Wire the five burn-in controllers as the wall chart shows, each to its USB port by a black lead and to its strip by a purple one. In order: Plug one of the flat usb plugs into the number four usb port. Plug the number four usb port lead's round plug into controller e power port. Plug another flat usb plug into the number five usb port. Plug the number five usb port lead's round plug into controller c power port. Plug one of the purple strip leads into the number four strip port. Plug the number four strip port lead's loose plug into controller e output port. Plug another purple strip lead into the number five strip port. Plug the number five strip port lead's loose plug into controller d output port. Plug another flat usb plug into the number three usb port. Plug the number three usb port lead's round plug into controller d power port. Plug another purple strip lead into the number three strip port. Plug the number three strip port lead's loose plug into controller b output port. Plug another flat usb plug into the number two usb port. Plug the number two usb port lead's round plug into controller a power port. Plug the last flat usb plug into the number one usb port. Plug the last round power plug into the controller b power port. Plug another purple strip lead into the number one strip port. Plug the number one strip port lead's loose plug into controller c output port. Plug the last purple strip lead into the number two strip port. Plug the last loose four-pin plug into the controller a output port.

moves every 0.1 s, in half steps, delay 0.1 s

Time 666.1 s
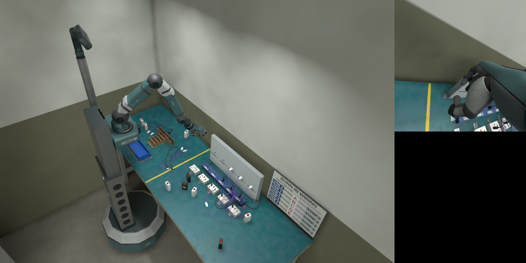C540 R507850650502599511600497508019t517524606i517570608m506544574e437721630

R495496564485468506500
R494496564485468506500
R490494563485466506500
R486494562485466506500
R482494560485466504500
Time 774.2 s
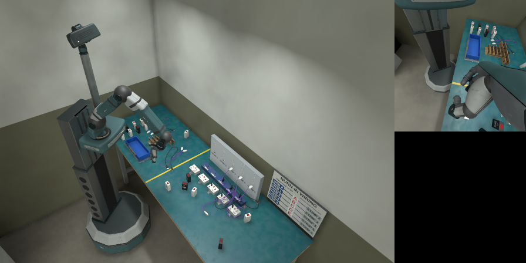C540 R425835560473584453470539587018t517524607i517570608m506544574e392717580

B480502439
B482502445
B485501451
R502500502 B487501458
B489501464
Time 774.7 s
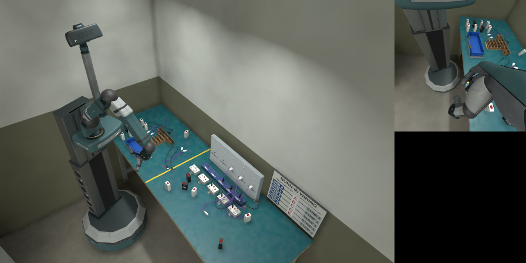C540 R405834545464584460489539591018t517524607i517570608m506544574e377717572

B491501471
B494501478
R502500500 B496501486
B498501493
R502500502
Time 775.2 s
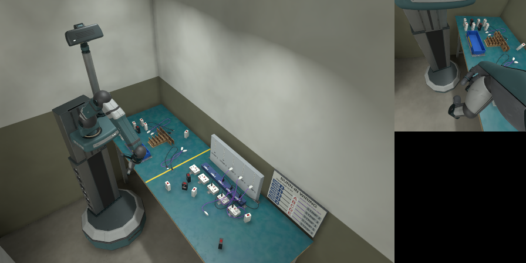C540 R396835540460584463496539592018t517524607i517570608m506544574e372717570

hold
hold
hold
B501500500
B506500498
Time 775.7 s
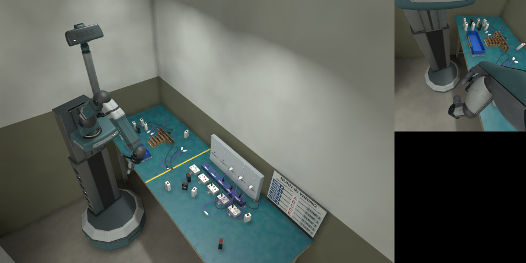C540 R396834541460584462496539592018t517524607i517570608m506544574e372717570

B513500495
B521500489
B528499484
B535499480
B541499479
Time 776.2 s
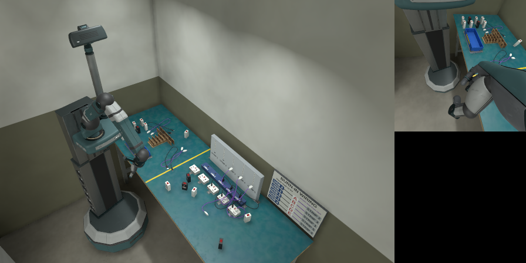C540 R403834531459584464499540592018t517524607i517570608m506544574e380717561

B547499478
B553498475
B559498473
B564498472
B567497472
